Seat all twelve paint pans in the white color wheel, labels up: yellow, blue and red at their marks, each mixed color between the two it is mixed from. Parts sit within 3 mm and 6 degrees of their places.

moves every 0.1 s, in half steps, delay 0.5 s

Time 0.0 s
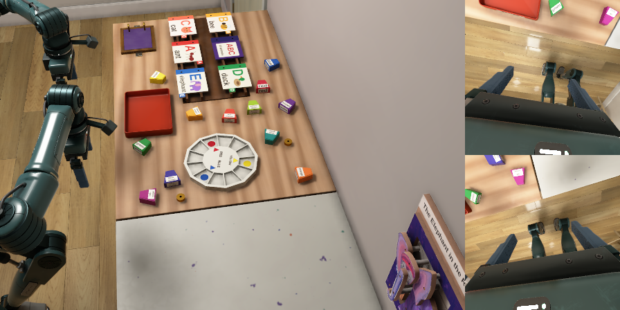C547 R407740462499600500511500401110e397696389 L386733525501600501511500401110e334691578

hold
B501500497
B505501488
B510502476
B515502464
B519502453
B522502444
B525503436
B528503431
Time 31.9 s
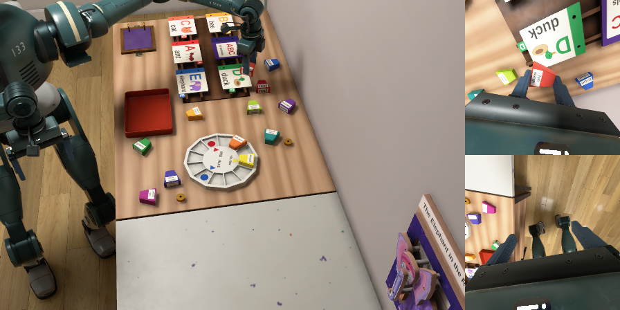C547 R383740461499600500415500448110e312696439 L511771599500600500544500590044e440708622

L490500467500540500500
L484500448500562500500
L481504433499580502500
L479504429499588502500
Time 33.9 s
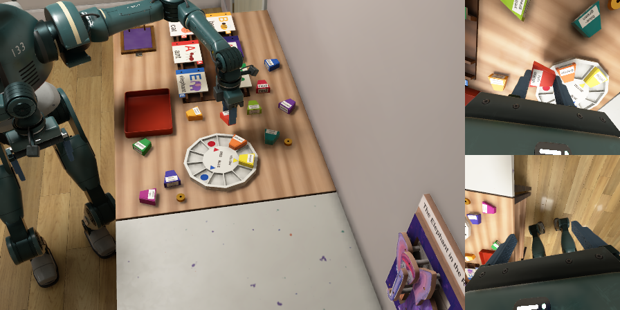C547 R383740461499600501415500448110e312696439 L493775540500600500519500402044e453716604

L500512500
L502510501
L500508500e503494500
hold
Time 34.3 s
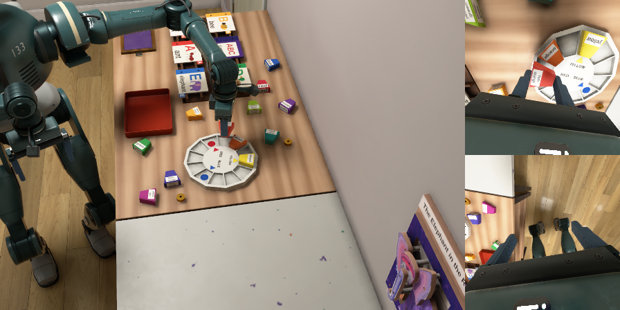C547 R383740461499600501415500448110e312696439 L491777532500600500487500401044e455719599

hold
hold
hold
L500500500500500497500
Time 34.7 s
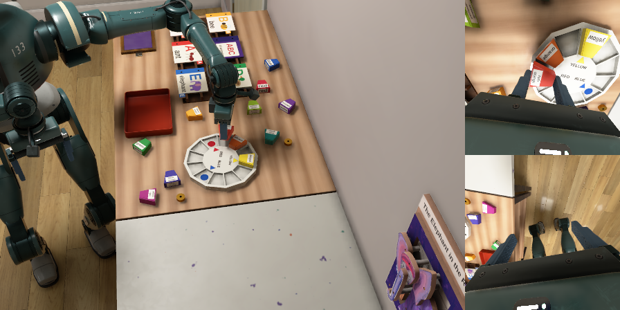C547 R383740461499600501415500448110e312696439 L491780532500600500487500401044e455719598

L498502499
L497506498500500497500
L497510498498500499500
L498516499498500499500
L499520502
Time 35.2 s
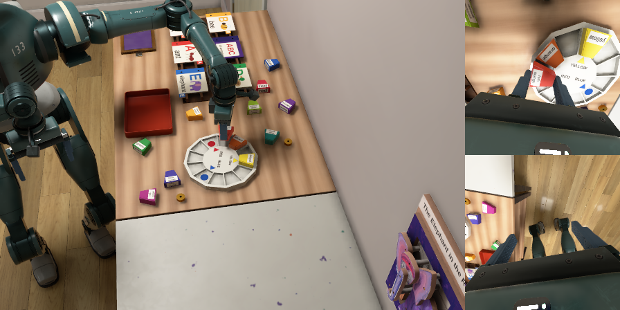C547 R383740461499600501415500448110e312696439 L491780532501600500487500401044e455718599

L499520502
L500518500
L501516498
L500514500
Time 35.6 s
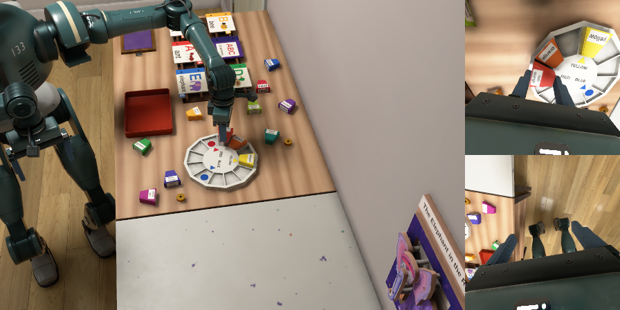C547 R383740461499600501415500448110e312696439 L490782532502600499487499401044e455718599

L500508500
hold
hold
L500498500500500500512
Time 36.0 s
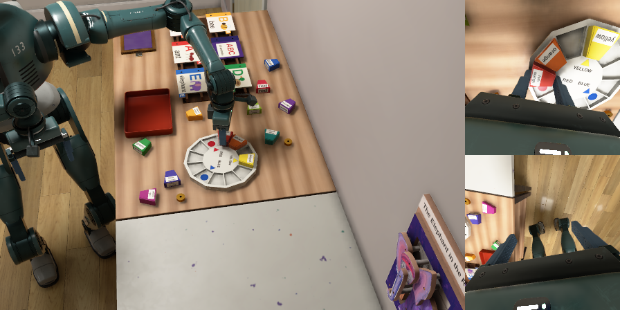C547 R383740461499600501415500448110e312696439 L490786532502600499487499401044e455719599

L500496500
L500490500
L502482504500498500500
L511470518500496500500
L522462537500494500500
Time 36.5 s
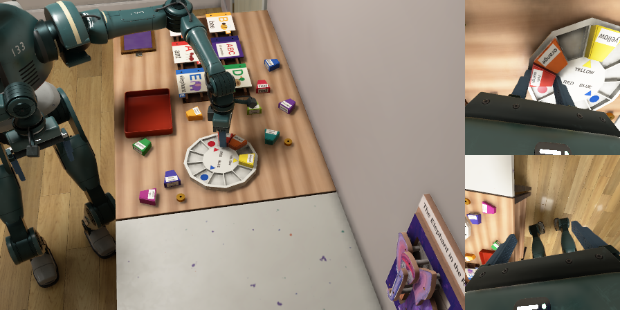C547 R383740461499600501415500448110e312696439 L490787532502600499487499401044e455719598

L537472561500490500500
L550486583502484501500
L557496596500482503500
L559500600500482503500
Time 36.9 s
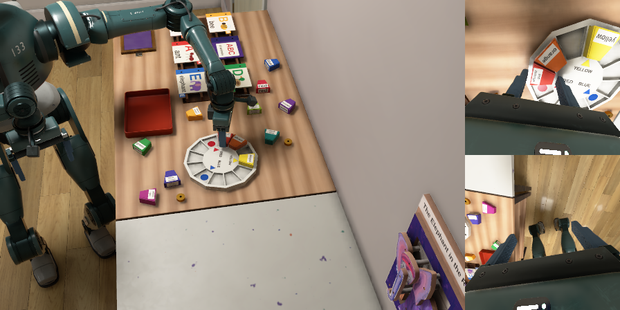C547 R383740461499600501415500448110e312696439 L491784533502600499488499401056e455718600

L558504599502482501500
L554508591502484501500
L544510571500488500500
L529510547500492500500
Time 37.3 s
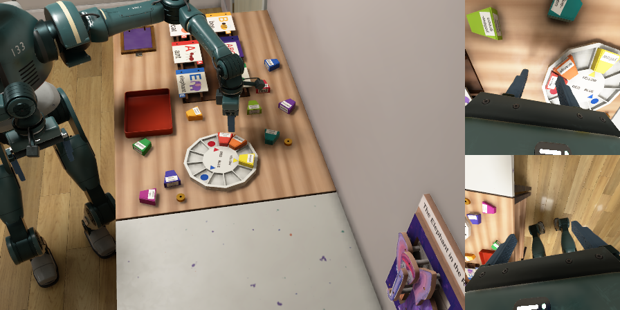C547 R383740461499600501415500448110e312696439 L499779547502600499497499400056e451715607

L516508525
L506508509
hold
L500502500
